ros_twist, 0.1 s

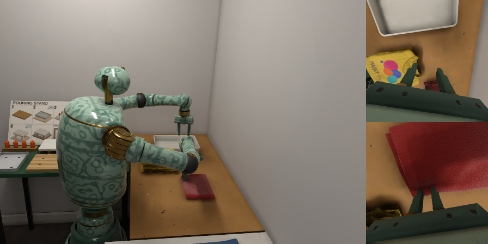R 487 -24 26, 0 0 -100, -26 -97 0, 20. L 574 195 198, 4 -2 -100, 80 -60 5, 48. Base. Camera -174 -1295 878, 42 84 -34, 90 -42 7

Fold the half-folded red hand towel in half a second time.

right_twist: {linear: {x: -0.001, y: -0.001, z: 0.039}, angular: {x: 0.00, y: 0.00, z: 0.00}}
right_gripper: {position: 0.020}
left_twist: {linear: {x: 0.000, y: 0.000, z: 0.000}, angular: {x: 0.00, y: 0.00, z: 0.00}}
left_gripper: {position: 0.048}
cmd_vel: {linear: {x: 0.000, y: 0.000}, angular: {z: 0.00}}
